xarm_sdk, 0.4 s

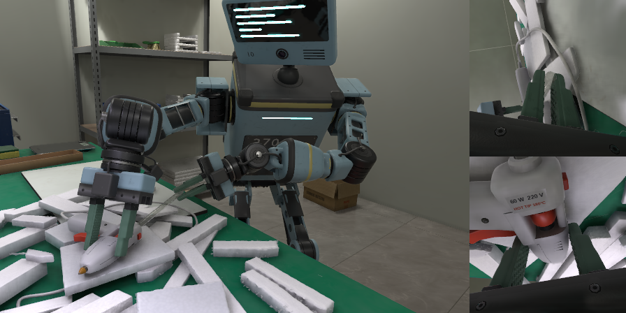R 746 -456 61, 37 -16 -91, 38 92 -1, 46. L 492 -344 54, 28 -90 -34, 17 40 -90, 9. Camera 1255 -323 337, -96 14 -24, 13 99 3
right.set_servo_cartesian([746.3, -455.8, 60.7, -179.5, 24.0, 157.8])
right.set_gripper_position(352)
left.set_servo_cartesian([491.6, -344.0, 53.9, -110.7, 15.1, -168.2])
left.set_gripper_position(71)

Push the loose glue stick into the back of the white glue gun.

right.set_servo_cartesian([743.8, -455.2, 60.7, -179.5, 24.0, 157.4])
right.set_gripper_position(277)
left.set_servo_cartesian([503.9, -349.2, 53.6, -110.6, 15.1, -168.1])
left.set_gripper_position(0)
